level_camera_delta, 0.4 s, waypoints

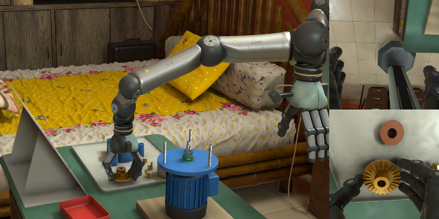R -115 753 1623, 0 100 2, 92 0 40, 55, tips 0 -41 145, 23 31 147, 0 32 147, -23 31 147. L 316 442 1147, 0 100 0, -37 0 93, 126, tips 0 76 145, 23 -74 147, 0 -74 147, -23 -74 147. Base. Camera 781, 1 31 95, 100 -2 0

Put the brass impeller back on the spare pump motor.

R500497500500500500483t500515498i500492498m500490498r500492498 L500500500 B500500500
